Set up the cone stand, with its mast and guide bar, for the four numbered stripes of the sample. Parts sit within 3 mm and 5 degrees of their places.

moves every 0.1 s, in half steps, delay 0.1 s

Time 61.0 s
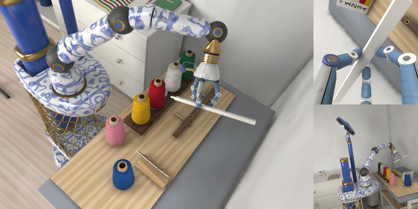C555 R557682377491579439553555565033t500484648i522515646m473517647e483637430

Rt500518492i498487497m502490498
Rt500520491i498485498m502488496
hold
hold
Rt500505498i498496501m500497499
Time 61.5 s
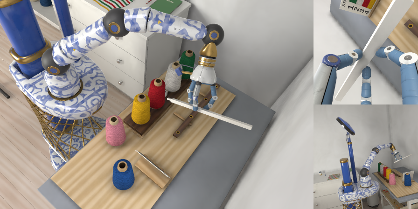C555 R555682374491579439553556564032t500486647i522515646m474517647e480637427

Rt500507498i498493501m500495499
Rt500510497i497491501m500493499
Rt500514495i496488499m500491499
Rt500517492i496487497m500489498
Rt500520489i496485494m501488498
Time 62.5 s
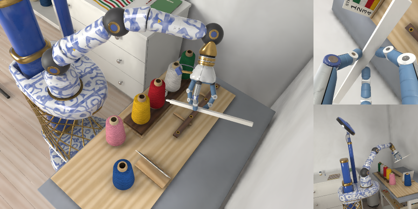C555 R554681375491577437544560567033t500485648i521515647m473516647e480636428

R488474516485452541500t500515492i499490497m502493499
R488476519485452541500t500517491i498488498m502490499
R489480522484452542500t500519490i497485498m501487498
R492486525483454541500
R492490527483454541500
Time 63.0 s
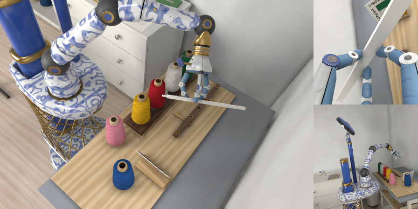C555 R551675379495566425490575566032t500486647i523515646m474518647e473630433

R489490528481454542500t500504500i499497500m499496500
R489492530480456541500t500506499i498495499m499494499
R491496535480458538500t500509498i497493498m499492498
R492498536480460538500t500513495i496491497m499490497
R492500536478460540500t500517492i496489497m500489497
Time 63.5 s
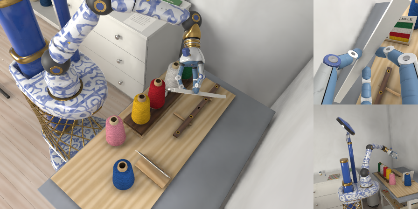C555 R549672386505553415444572541033t500484649i522515647m474517647e465624438

R491504540475460537500t500520489i496487497
R488504543474460533500
R487506545473460530500
R489508546475462528500t500505498i501497500m502500501
R486510549473464524500t500507496i501494499m503500502
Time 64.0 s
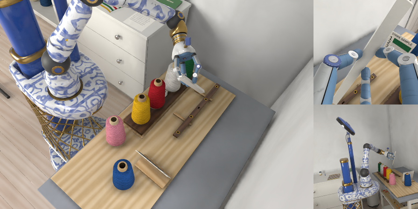C555 R547673397525536410413549495032t500485648i521515647m472515646e457619442

R482510551470464522500t500511494i502492499m504498502
R479510551470464519500t500514492i501489498m504495501
R479510554471464517500t500516491i499487497m503490499
R475512555472464513500t500517491i497485496m501486496
R468512557472466507500
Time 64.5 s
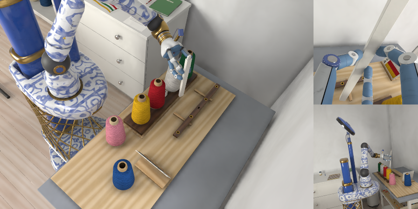C555 R543675411550520416414525455033t500486647i523514647m476520649e449615445

R462512557472466504500
R461514559473466503500
R455518559477470501500t500505499i497497499m498494499
R451520555483478501500t500507499i495496499m497491498
R461524538492488501500t500510498i494494498m496489498
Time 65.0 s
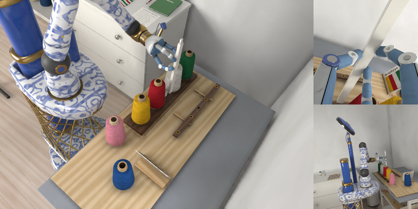C555 R534678427573504432432507427033t500485647i523514647m475518647e442613446

R477526520497496500500t500515496i495491498m498489498
R492518506t500518493i497488498m500491499
Rt500522488i499485497m503493499
hold
hold
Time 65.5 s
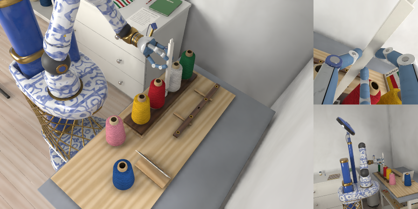C555 R528683433577501437437503423032t500484650i519516647m471514646e443614449

R500500500499498501500t500505496i503493499m504500500
R499502499496494502500t500506494i503490498m505499500
R499502499496492502500t500509492i504487497m506497499
R500502497496490502500t500513491i502486496m504493499
R498502496497490503500t500516492i499486497m502490499
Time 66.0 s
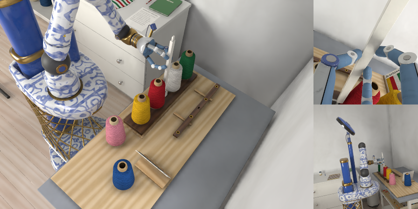C555 R528683432579501439439501421033t500484647i523514647m475519647e442613449

R498502496496490504500t500520492i497486497m500488498
R499502499495490503500
R499504499495492503500t500506500i497500500m497497499
R500502497496492502500t500509499i496499500m496496499
R500500497497494503500t500513497i495498500m495495498
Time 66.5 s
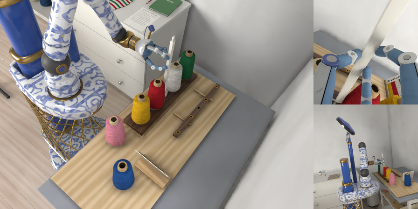C555 R528684432584501446446497416032t500484647i523513647m475517647e441612447

R499500499499496501500t500516495i495494500m496493499
Rt500518492i497488499m498492499
R500500500t500518489i499482497m501491500
hold
hold
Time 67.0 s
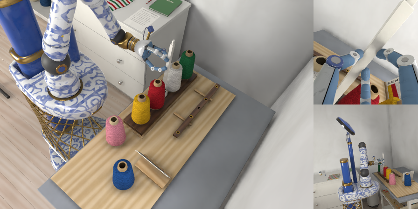C555 R528684432586501449449495414033t500487649i519518648m471516646e440612446

R501500501499502499500t500503498i502493498m503499500
R501500501499504499500t500505497i503490496m505498499
R503502503499504499500t500507495i505488496m506497499
R501502501499504499500t500511493i504486495m505494498
R501502501499504499500t500515491i502485496m503493498
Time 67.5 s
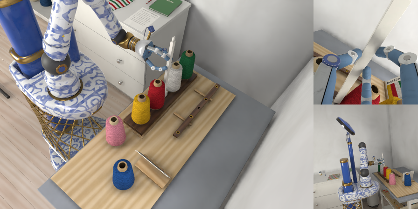C555 R528685432585500448448494415033t500484648i522514646m474517647e442613447

R501500501499504499500t500520490i499485497m500492497
R501500501497504497500
hold
R501502501497502500500
Rt500508499i496500502m496498502
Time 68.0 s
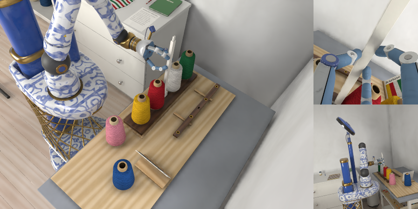C555 R529685433583497445445494417032t500484647i523513645m476516645e444614449

Rt500512499i494499503m495497504
Rt500516497i493498502m493495504
R499498499t500518494i494492500m495493502
R499498499503500500500t500518491i496485497m498491499
R499498499507500498500t500516488i501480495m502490496
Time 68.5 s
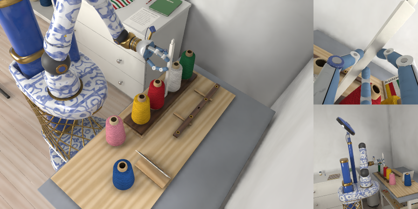C555 R529685433583497444444493417034t500488650i519520650m470517650e444614450

R499496499508502497500
R498496496508502497500
R498496496508500497500t500503498i501494497m503498498
R499498499507500498500t500506497i501492496m505498498
R500498500t500509496i502489495m506497497
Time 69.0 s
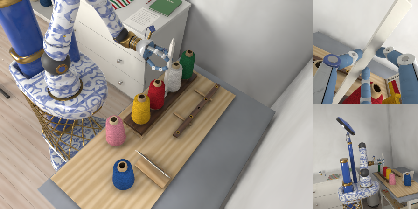C555 R528684432583499444444501417033t500485648i521516648m472516647e443614448

Rt500513494i501487495m506494497
Rt500516493i499487497m504491498
Rt500519491i496487499m501488499
hold
hold
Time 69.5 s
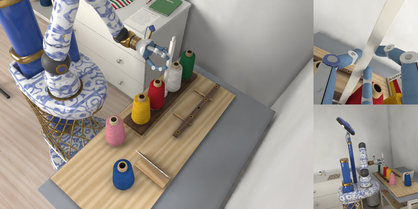C555 R528684432582500443443502418032t500485648i524512646m476518646e442613448

hold
hold
hold
Rt500498500i502503499m498496500
Rt500496500i503504499m497494500
Rt500495500i504505499m496492500
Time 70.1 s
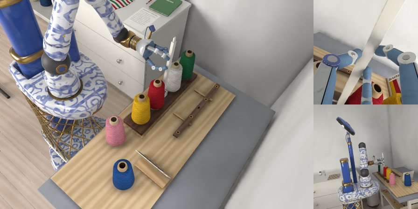C555 R528684432582500443443502418033t500484648i523513647m475517647e442613448

Rt500498499i504503499m497493500
Rt500501499i502501500m499497500
Rt500506498i499498500m503501499
Rt500509498i498497501m506505499
Rt500512498m509508498
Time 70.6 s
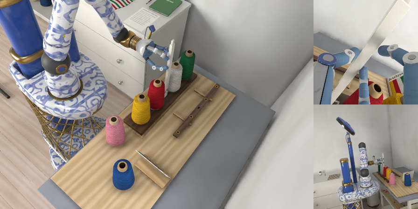C555 R528684432582500443443502418041t500479648i527517646m471511647e442613448

Rt500511499i497496501m509507499
Rt500508499i495494500m506503499
hold
hold
R500500500503500497500
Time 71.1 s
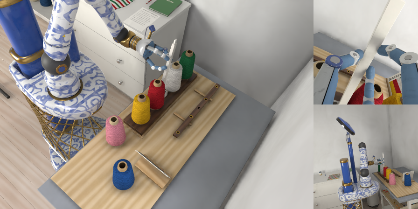C555 R528684432582500443443502418033t500487648i526516648m480522646e442613448

R500500500502502494500t500492499i497496497m489487501
R500500503502504494500t500488498i497495496m487488501
R502500504502504494500t500488497i498495496m485488501
R501500501504504493500i499496497m488491500
R501500501502504491500t500502499i501501501m496496500
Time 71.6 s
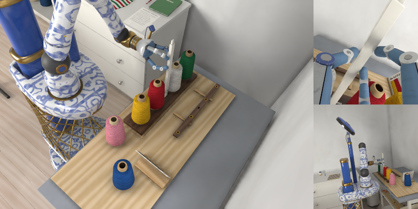C555 R528684432581498442442505419038t500477647i523513645m470512647e444614450

R501500501501502493500t500512501i502503502m506503500
R502500504502502494500e502506513
Re499502510
hold
hold
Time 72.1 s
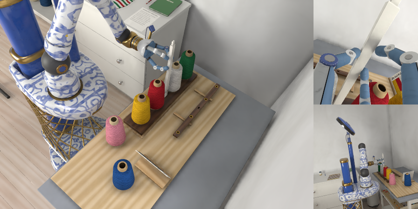C555 R529684433580494440440511420039t500481648i524513646m468516648e446616452

Ri500501501m510499498
Rt500509498i496498502m512498497
Rt500514496i493497502m515497495
Rt500518494i491494501m511495495
Rt500519492i491491498m505493497
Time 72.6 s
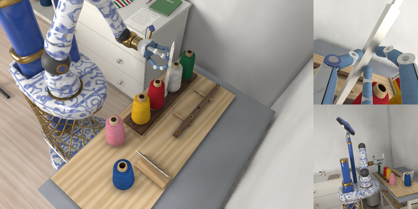C555 R529684433580494440440511420028t500488647i522515649m480518645e446616452

Ri492488495m498489499
Rt500511493i496485494m492485500
hold
hold
Rt500496501i501493496m491495501
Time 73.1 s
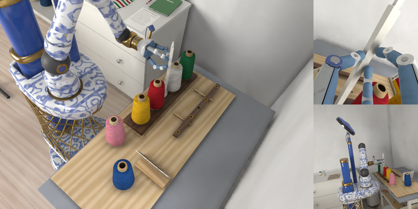C555 R529684433580494440440511420027t500490646i521516649m479518646e446616452

Rt500496501i504492496m487492501
Rt500496501i505491496m483491502
Rt500501500i501498499m486491501
Rt500506498i498503501m494493500
Rt500495499i507510502m491494499
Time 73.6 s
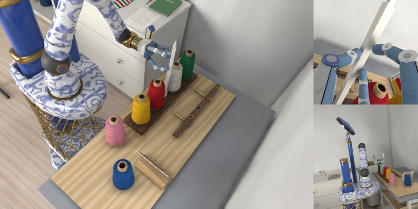C555 R529684433579494440440511420038t500483648i524508645m464513648e446616452

R500500500t500487498i512512502m492495499
Rt500489496m493496499
Rt500489495m500502499
Rt500481499m506507500
Rt500487502m507508500
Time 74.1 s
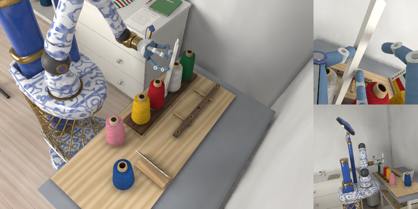C555 R529684433580494440440511420059t500471644i534520647m457509647e446616452

Rt500494503m506507500
hold
Rt500502501m502502499
hold
hold
